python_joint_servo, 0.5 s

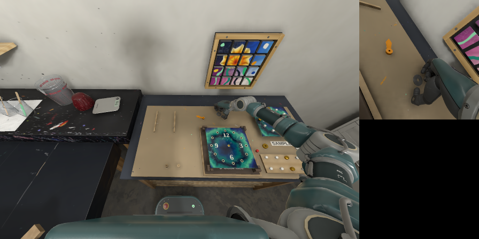R joints 55 52 -74 73 82 -36 -14, 627 -268 808, 1 0 -100, 87 49 1, 28, tips 16 17 106, 16 77 107, 6 44 74, -10 40 66, -22 39 59. Torso joints 729. Base. Head 0 54. Camera 126 -4 1441, 59 0 -81, 0 -100 0
arm.servo_j([0.967, 0.902, -1.297, 1.272, 1.427, -0.620, -0.241])
arm.gripper.move(0.028)
arm.move_thumb(0.016, 0.017, 0.106)
arm.move_index(0.016, 0.077, 0.107)
arm.move_middle(0.006, 0.044, 0.074)
arm.move_ring(-0.010, 0.040, 0.066)
arm.move_little(-0.022, 0.039, 0.059)
torso.move(0.729)
base.move(0.000, 0.000, 0.000)
head.move(0.002, 0.942)

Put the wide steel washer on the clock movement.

arm.servo_j([0.965, 0.902, -1.298, 1.271, 1.427, -0.619, -0.243])
arm.gripper.move(0.021)
arm.move_thumb(0.017, 0.022, 0.106)
arm.move_index(0.017, 0.071, 0.107)
arm.move_middle(0.006, 0.044, 0.075)
arm.move_little(-0.021, 0.039, 0.059)
head.move(0.001, 0.941)
